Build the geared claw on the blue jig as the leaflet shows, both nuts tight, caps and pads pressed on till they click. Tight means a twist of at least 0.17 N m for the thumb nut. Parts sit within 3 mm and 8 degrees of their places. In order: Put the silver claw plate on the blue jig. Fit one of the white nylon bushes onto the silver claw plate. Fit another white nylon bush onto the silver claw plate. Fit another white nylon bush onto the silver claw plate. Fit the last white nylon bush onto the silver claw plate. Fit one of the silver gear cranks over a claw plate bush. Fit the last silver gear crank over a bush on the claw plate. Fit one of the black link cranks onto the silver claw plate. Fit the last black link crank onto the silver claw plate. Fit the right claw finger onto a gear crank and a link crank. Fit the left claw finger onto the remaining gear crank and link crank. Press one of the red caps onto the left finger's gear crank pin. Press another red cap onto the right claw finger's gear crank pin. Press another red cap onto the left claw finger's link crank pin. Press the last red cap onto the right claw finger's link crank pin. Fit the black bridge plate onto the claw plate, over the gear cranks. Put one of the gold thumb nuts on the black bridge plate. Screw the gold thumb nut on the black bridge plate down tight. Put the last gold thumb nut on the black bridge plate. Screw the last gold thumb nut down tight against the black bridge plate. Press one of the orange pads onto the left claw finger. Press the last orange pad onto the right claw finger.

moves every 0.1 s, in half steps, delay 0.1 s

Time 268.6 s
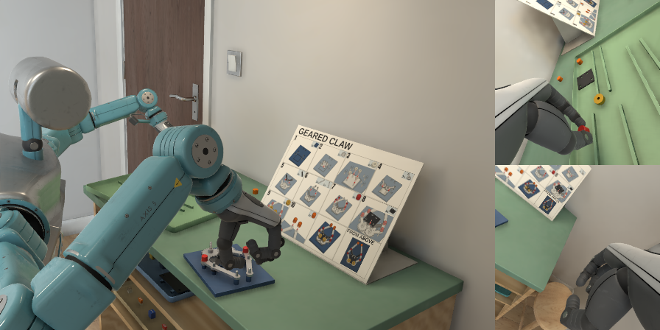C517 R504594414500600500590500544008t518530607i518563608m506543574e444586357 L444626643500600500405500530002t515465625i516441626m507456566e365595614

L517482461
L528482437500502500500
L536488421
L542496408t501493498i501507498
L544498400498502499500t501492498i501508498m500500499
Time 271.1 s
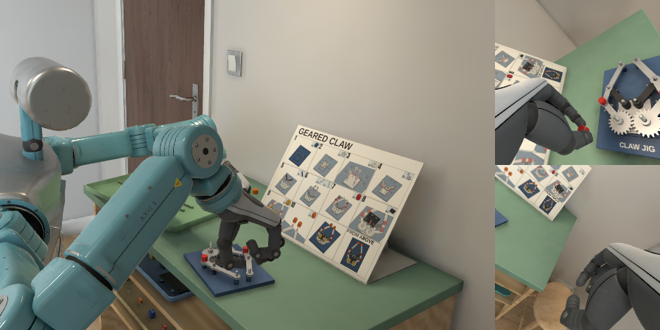C517 R504594414500600500590500544008t518530607i518563608m506543574e444586357 L497623524499600500408500540001t516464624i516442625m507455563e430594588

L541518410
L533526426501502498500
L519536455
L509540482
L501528498
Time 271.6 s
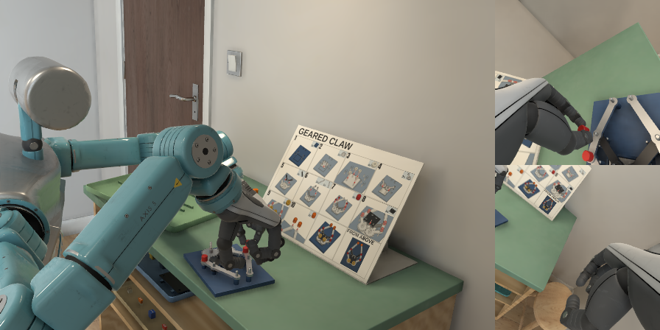C517 R504594414500600500590500544008t518530607i518563608m506543574e444586357 L506627504499600500409499542001t516464624i516442625m507455563e442595571

hold
hold
L500500500
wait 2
L500504500
L498508499
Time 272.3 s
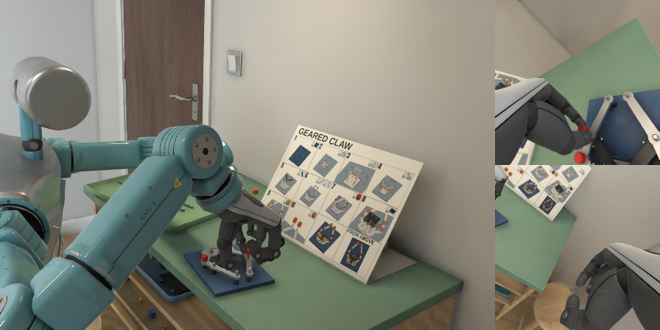C517 R504594414500600500590500544008t518530607i518563608m506543574e444586357 L506632503500600500409500542001t516464624i516442625m507455563e442598571

L498510499
L500508500
hold
hold
hold
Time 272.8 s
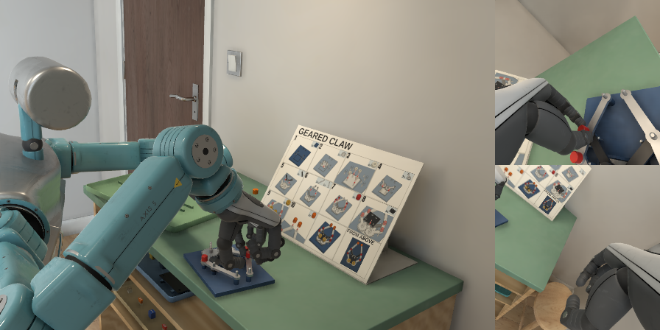C517 R504594414500600500590500544008t518530607i518563608m506543574e444586357 L506634503500600500409500542001t516464624i516442625m507455563e441599571

L500504500t502482494i503517493
L500508500t503477491i504523490
L500508500t503476490
L500508500
L500508500
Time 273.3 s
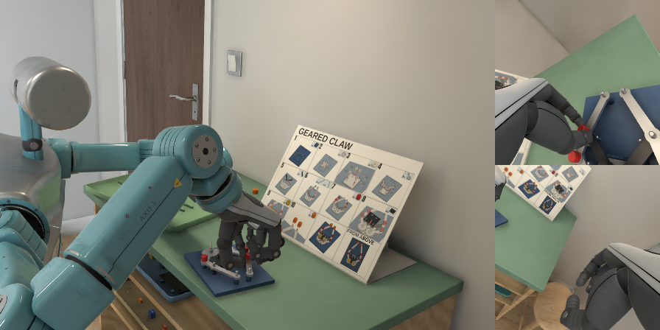C517 R504594414500600500590500544008t518530607i518563608m506543574e444586357 L506635503500600500409500542001t516464624i516442625m507455563e441599571

L500510500
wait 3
L500504500
L502502501
hold
L500502500
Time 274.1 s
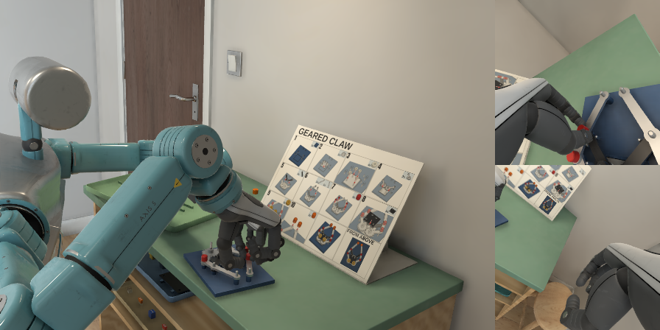C517 R504594414500600500590500544008t518530607i518563608m506543574e444586357 L506635503500600500409500542000t516464624i516442625m507455563e441600571

hold
hold
L500500500
L500498500
L500500500500494500500
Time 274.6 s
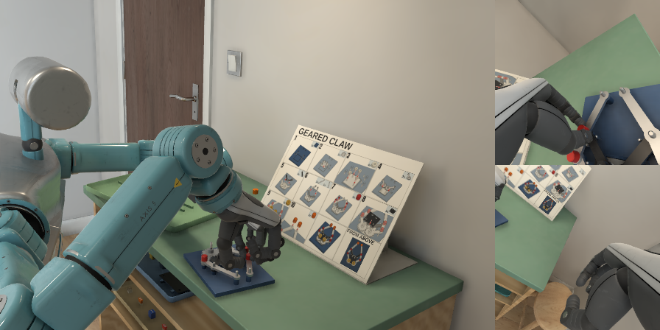C517 R504594414500600500590500544008t518530607i518563608m506543574e444586357 L506635503500600500409500542000t516464624i516442625m507455563e441600571

L500502500498488499500
L500504500500482500500
L500506500500480500500
L500508500500480500500t503477491i504524489
L500508500500482500500
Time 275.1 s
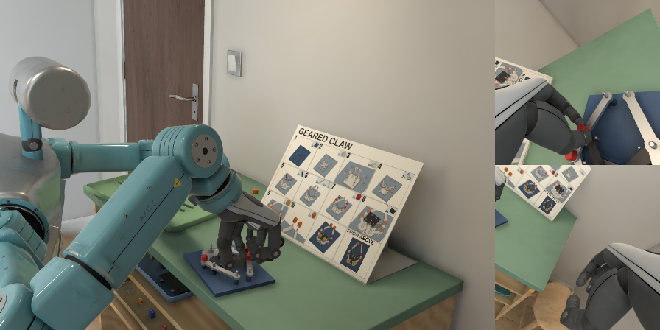C517 R504594414500600500590500544008t518530607i518563608m506543574e444586357 L506635503500600500404501529000t515463624i516442625m507455563e442600570

hold
L500508500502496501500e501494498
hold
Lt506477490i501520490
hold
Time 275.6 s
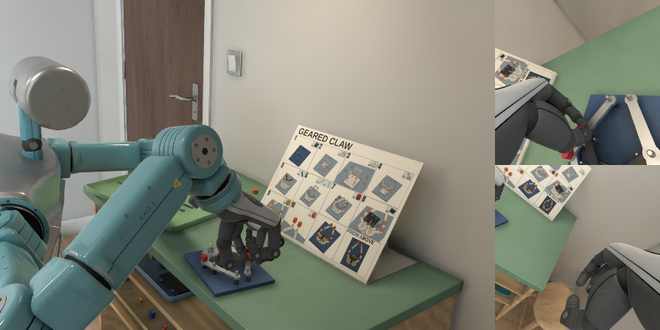C517 R504594414500600500590500544008t518530607i518563608m506543574e444586357 L506636502501600500403501523000t518460623i519446624m507455563e442599569

Lt500481492
L501506503
L501504503
L501502503
L501500503
hold
Lt498483492
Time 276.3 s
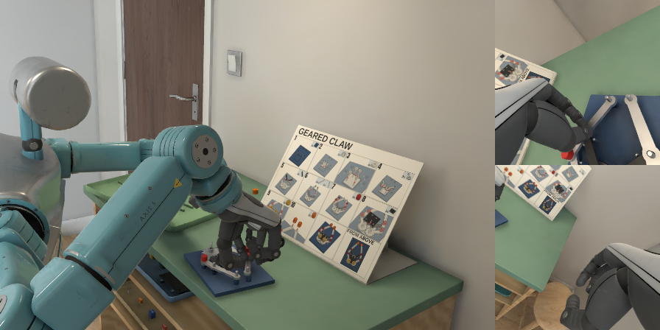C517 R504594414500600500590500544008t518530607i518563608m506543574e444586357 L506635502500600500403500523000t520459623i519446624m507455563e442598569

hold
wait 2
Lt498486494i501516492
Lt499495498i500506497
Lt500501500i501499500
Lt500503500i501498500
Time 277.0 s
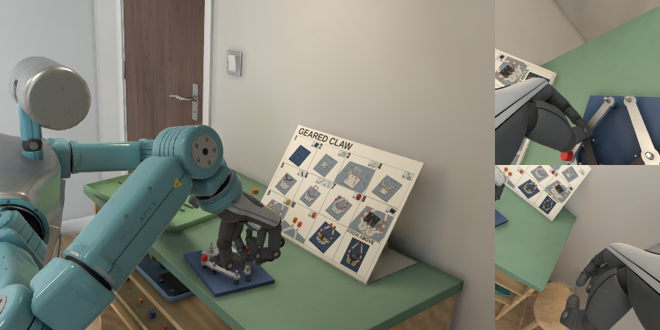C517 R504594414500600500590500544008t518530607i518563608m506543574e444586357 L506635502500600500403500523000t520458622i517446624m507455563e442598569

L501500506i501497501
Lt499504501
Lt498508501i500494501m500500501
Lt496510502i498491501m500501505
Lt495509501i498489501m500500506
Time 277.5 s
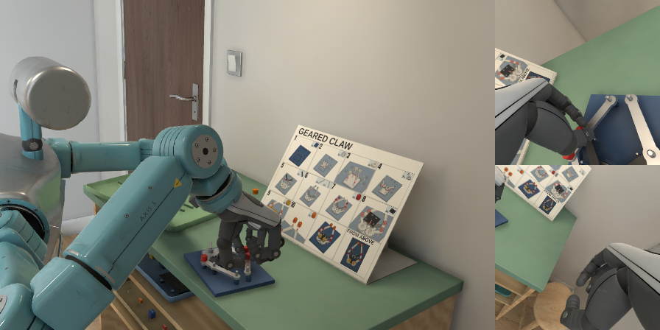C517 R504594414500600500590500544008t518530607i518563608m506543574e444586357 L506635503500600500403500523002t520465623i519441625m507455564e442598569

Lt497505501i497495501m499500506
L500498500t498502500i498499500m499501505
L500484500i499502500m500500502
L500466500m500500502
L499458497m500500502
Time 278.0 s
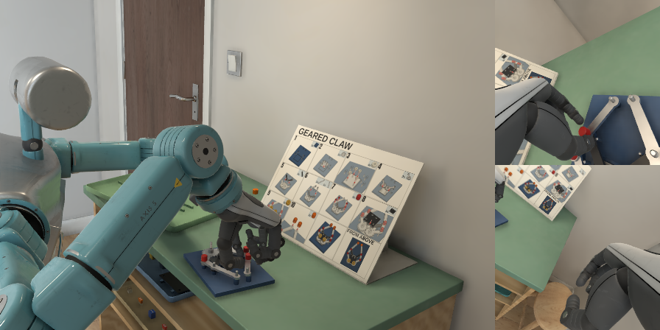C517 R504594414500600500590500544008t518530607i518563608m506543574e444586357 L506633503500600500403500523011t516471624i515435626m506456571e442598569

L500462496
L500478496498500499500
L499492497m500500501
hold
hold
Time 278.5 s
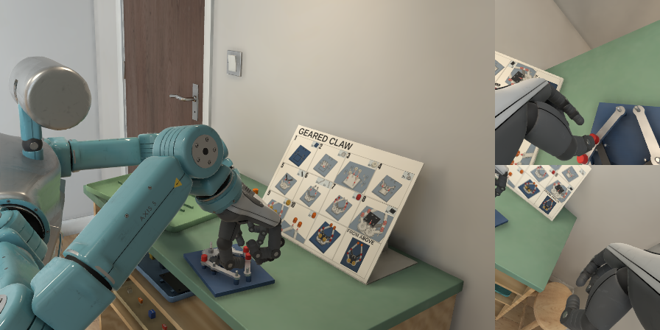C517 R504594414500600500590500544008t518530607i518563608m506543574e444586357 L506627502501600499403501523010t515471624i516435626m506456574e443594568

hold
Lt512495500i499489501m500501504
Lt536479493i500467498m499494527
Lt548460479i506439485m496454551
Lt538446463i507441477m499401530
Lt506443456i505457475m502399498
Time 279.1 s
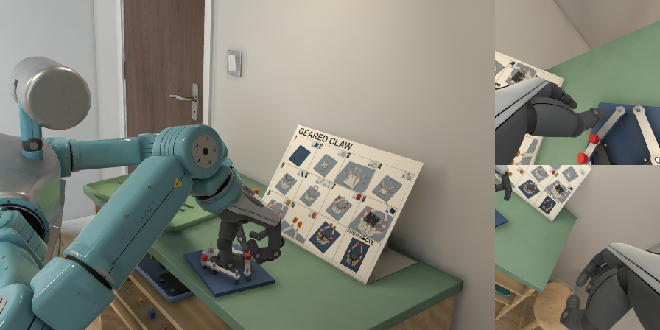C517 R504594414500600500590500544008t518530607i518563608m506543574e444586357 L506627502501600499403501523019t560445613i518388620m506434618e443594568

Lt490461468i507481485m499436476
Lt492484486i505493493
Lt497499500i504502502m499502501
Lt497508511i503508508m500541522
Lt488514516i502521516m500593509
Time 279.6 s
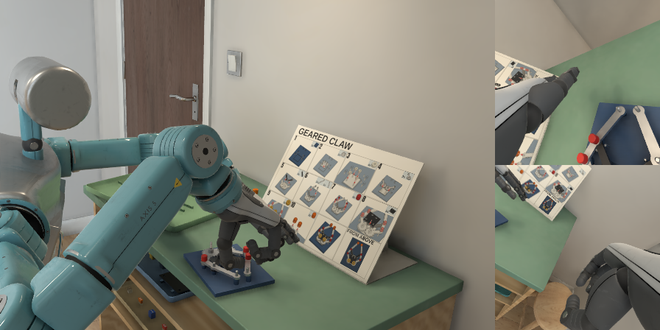C517 R504594414500600500590500544008t518530607i518563608m506543574e444586357 L506627502501600499403501523028t561400577i527361601m504352607e443594568

Lt479518516i502525517m501601462
Lt477515509i501518511m501566443
Lt484509503m501520456
Lt493504500i500506503
Lt499503501m500500493
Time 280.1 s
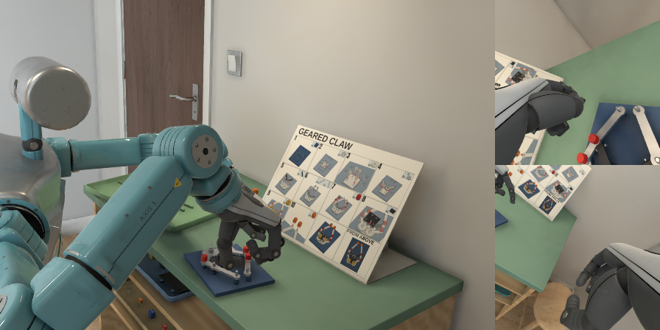C517 R504594414500600500590500544008t518530607i518563608m506543574e444586357 L506627502501600499403501523000t534420594i529386620m505461570e443594568

L499500502t500502501m500499495
L495492516502496501500t500502500m500499496
L487484535503488499500
L479482560503480499500
L473488580503476499500e469488556
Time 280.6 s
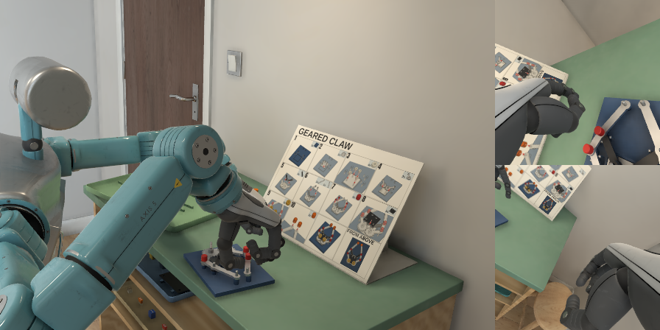C517 R504594414500600500590500544008t518530607i518563608m506543574e444586357 L504625507501600501402501517000t533422594i529390622m505460564e442593571

L467494593503472499500e462490564
L463496600504470500500e457494565
L461498603504470500500e453498563
L461498606504468500500e450498561
L460500605504468500500e446500558
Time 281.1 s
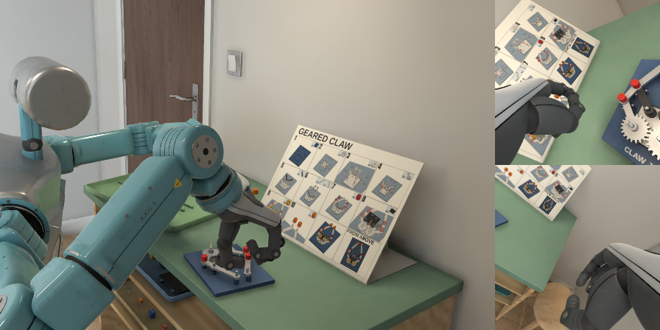C517 R504594414500600500590500544008t518530607i518563608m506543574e443586357 L495623532501600504400502492000t533422594i529390622m505460564e431592587

L459500602504468500500e445500553
L456500600503470499500e440500550
L454500599503470499500e437500548
L451500599504468500500e434502544
L451500599506468499500e432500540
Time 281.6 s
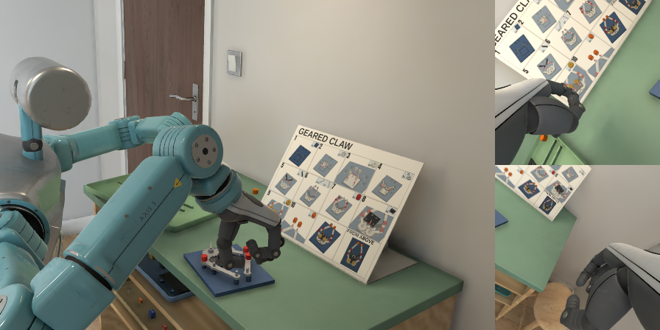C517 R504594414500600500590500544008t518530607i518563608m506543574e444587357 L483623559501600507407503464000t533422594i529390622m505460564e416592601

L448500597504468498500
L446502596504468498500
L443500594504468498500
L441500593506468499500
L439500592504468498500
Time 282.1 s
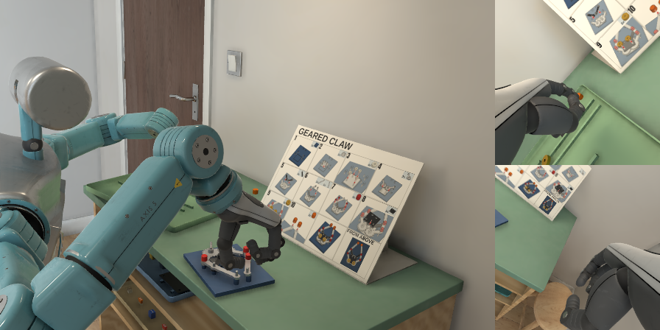C517 R504594414500600500590500544008t518530607i518563608m506543574e444586357 L469623585501599510421507439000t533422594i529390622m505460564e396593611

L438500591504468498500
L434500589504470498500
L432500585505470496500
L430500584505468496500
L429500585505468496500
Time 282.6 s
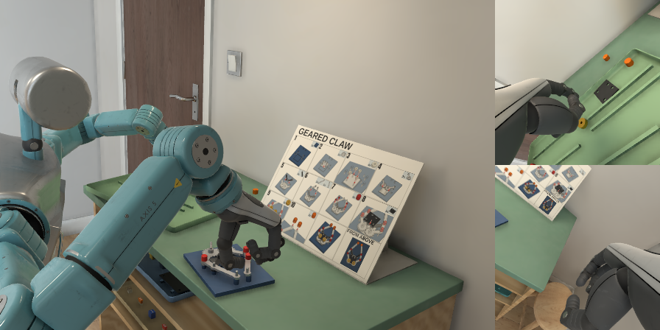C517 R504594414500600500590500544008t518530607i518563608m506543574e444586357 L452623608501599514442512420000t533422594i529390622m505460564e375594614

L428500584504470498500
L427500582505470496500
L425502581503468495500
L424504579503468495500
L424508579503470495500e434500482
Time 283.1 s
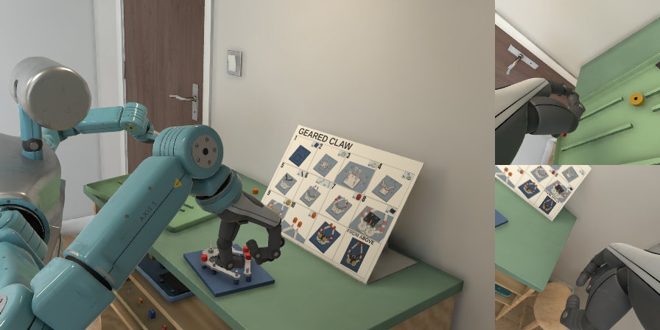C517 R504594414500600500590500544008t518530607i518563608m506543574e444586357 L433624630501599517467516407000t533422594i529390622m505460564e355593612

L426516576505470496500e442504480
L434530567505472496500e452504482
L447544554503476495500
L467546534503482495500
L484544514502488497500
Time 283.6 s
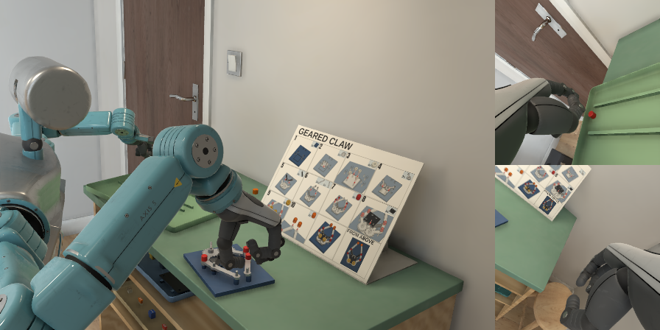C517 R504594414500600500590499544008t518530607i518563608m506543574e444586357 L416631647501598520492520402000t533422594i529390622m505460564e341593607

L498528503
L500510500500498500500
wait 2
L500500500
L500506500
L502518501
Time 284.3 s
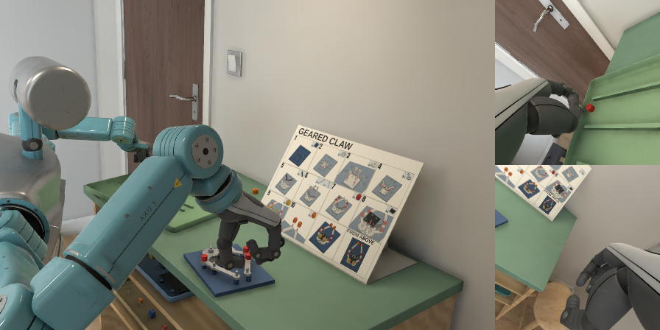C517 R504594414500600500590500544008t518530607i518563608m506543574e444586357 L415635648501598521496521402000t533422594i529390622m505460564e340593607

L503528502500498500500
L503534499
L501532498
L500526500
L500520500
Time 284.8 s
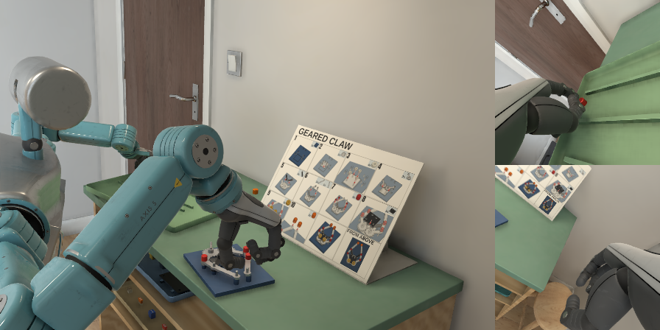C517 R504594414500600500590500544008t518530607i518563608m506543574e444586357 L416642648500598521496521402000t533422594i529390622m505460564e341593607

hold
hold
hold
L503506492
L505506482
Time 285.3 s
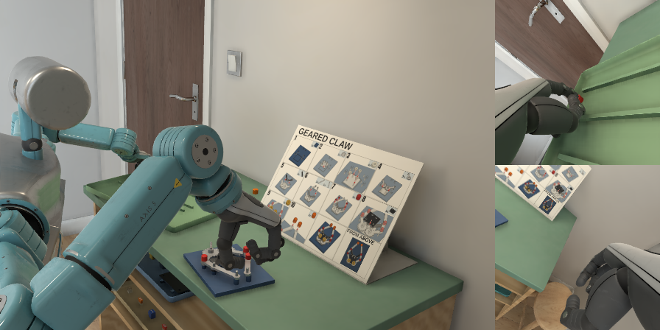C517 R504594414500600500590500544008t518530607i518563608m506543574e444586357 L416644648501598522497522402000t533422594i529389621m505460564e341593607

L508504472i500503501
L511502467
L510504469i500505502
L508502472i500506502
L505486482
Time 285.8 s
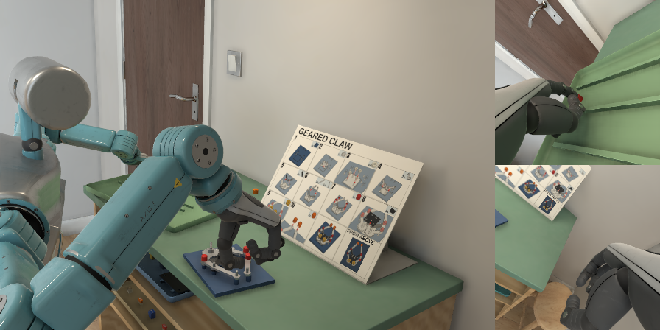C517 R504594414500600500590500544008t518530607i518563608m506543574e444586357 L418644641501598522497522402000t533422594i529387620m505460564e343594608

L503468492i500506502
L501444498
L500428500500500500500i500498499
L500434500i500497499
L500448500
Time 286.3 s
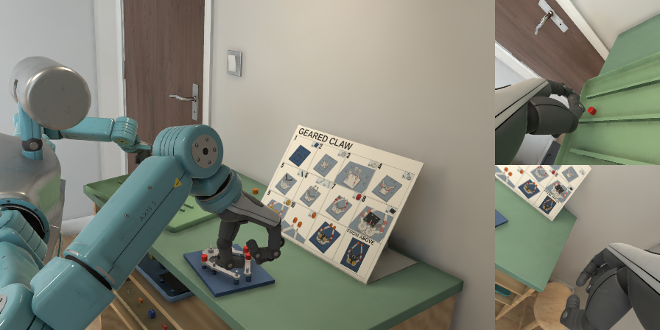C517 R504594414500600500590500544008t518530607i518563608m506543574e444586357 L418632640501598521496521402000t533422594i529392622m505460564e343593608

L500472500
L500490500
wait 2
Lt499501502i499500500
Lt499515515i496501501m500500502
Lt493544531i491502502m500499505
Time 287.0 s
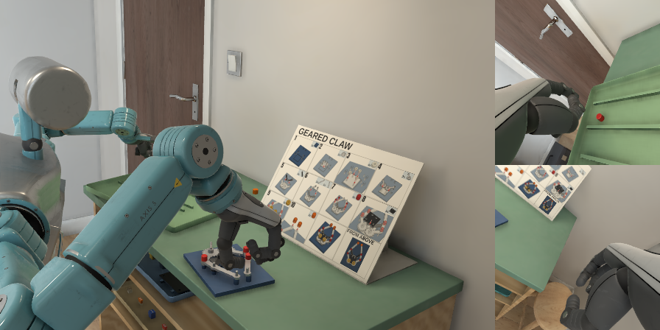C517 R504594414500600500590500544008t518530607i518563608m506543574e444586357 L418627640501598521496521402000t533422594i529390621m505460564e344593608

Lt489571528i491503502m501498507
Lt486572514i492504502m501499506
Lt488550500i495503501m501498505
Lt492526495i497501500m500498504
Lt496510497
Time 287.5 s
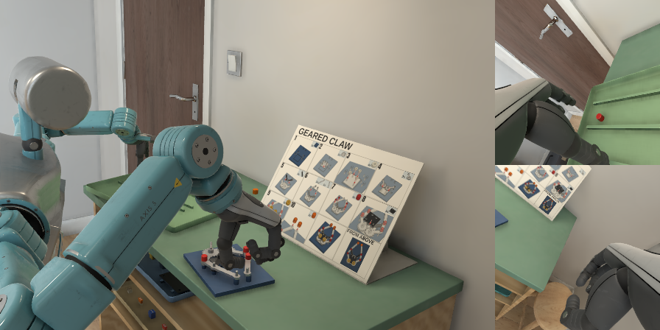C517 R504594414500600500590500544008t518530607i518563608m506543574e444586357 L418627640501598521496521402061t519502626i517394624m506458572e344593609

Li499500500
L500498500499504502500t499491501i499504501
L502496501499510502500t500484502i500509501
L501492503498518503500t500484501i500511501e483506494
L501490506497526505500t500488500i500512500
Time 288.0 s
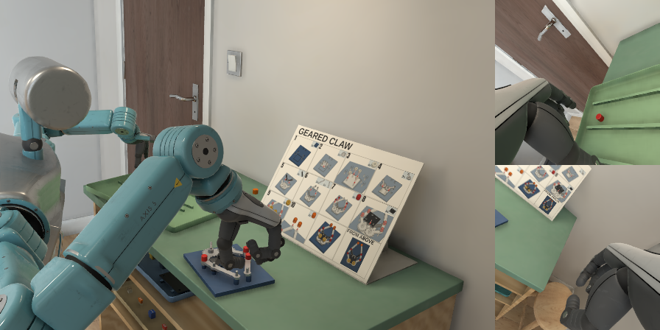C517 R504594414500600500590500544008t518530607i518563608m506543574e444586357 L418626640501598521493521402060t515503624i515401625m506456574e343593608

L502490508497532505500t500489500i500511500
L504492509498536506500t500487500i500511500
L502494511497536508500t500488500i500511500
L503494514496536507500t500490500i500511500
L505494515497536505500t500492500i500512500
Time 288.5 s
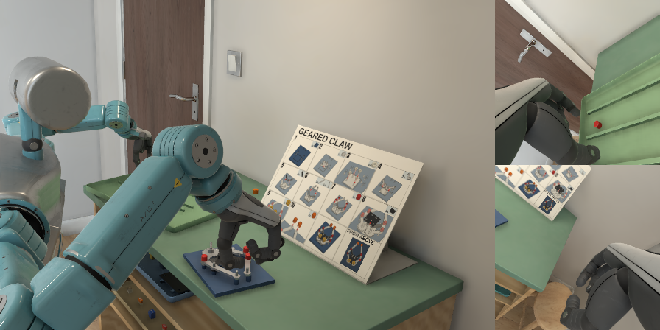C517 R504594414500600500590500544008t518530607i518563608m506543574e444586357 L419624642500598518465517408031t515484625i515419626m506456574e337593605

L505496515497538505500t500492500i500511500
L503500514496538507500t501492498i501511498m500500499
L503500514496536507500t500500499i500503500m500501500
L503498514497536505500t500497499i500504499m500500499e498508499
L505498515495538504500t501484496i502516495m500500498
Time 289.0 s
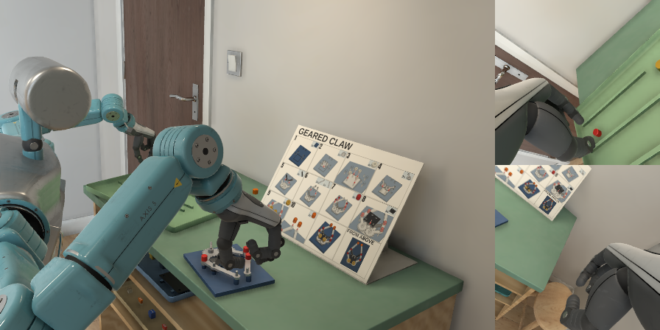C517 R504594414500600500590500544008t518530607i518563608m506543574e444586357 L420624645500599514435511424012t516473624i516435625m506457574e334593604

L505500515495538504500t500501501i500499500m500499500
L505500515497536505500t500499500i500501500m500500501
L504500512498536503500t499508502i498490503
L505500515498538503500
L504500517497538505500
